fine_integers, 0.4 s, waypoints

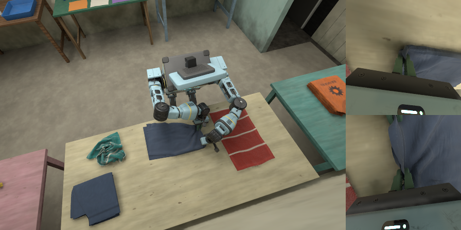R 448 17 819, 28 -14 -95, 9 -98 17, 7. L 571 19 823, -17 -17 -97, 7 -98 16, 7. Base. Camera 961 -251 2000, -50 7 -86, 20 98 -4
44818,1675,81938,29511,1649,4071,727,57115,1889,82279,29592,841,-2556,671,0,0,0

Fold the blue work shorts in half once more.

45081,84,84629,30163,1586,3934,558,57280,278,84872,30196,1180,-2508,597,2,-3,0
